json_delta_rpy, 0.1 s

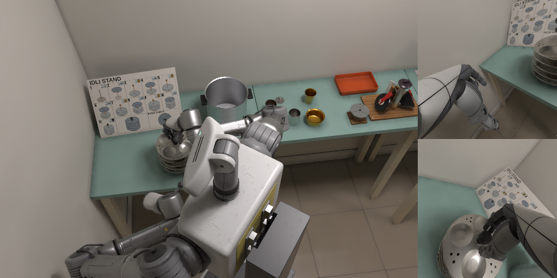R 520 -323 174, -1 -1 -100, 99 -12 0, 40, tips 14 22 134, 25 78 135, 6 78 135, -11 45 63. L 397 -44 146, 6 -25 -97, -97 -22 0, 61, tips 10 1 134, 16 -103 136, 7 -47 80, -11 -44 71. Base. Camera -208 413 1564, 35 -47 -81, -84 -54 -5

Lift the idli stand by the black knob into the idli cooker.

{"right": {"position": {"x": 0.3, "y": 0.8, "z": 0.2}, "rotation": {"roll": 0.1, "pitch": 0.2, "yaw": 10.7}, "grip": 0.41, "middle": {"middle_x": 0.3, "middle_y": -1.0, "middle_z": 0.4}, "ring": {"ring_x": -0.7, "ring_y": -0.6, "ring_z": 3.2}}, "left": {"position": {"x": 0.1, "y": -0.3, "z": -0.1}}}
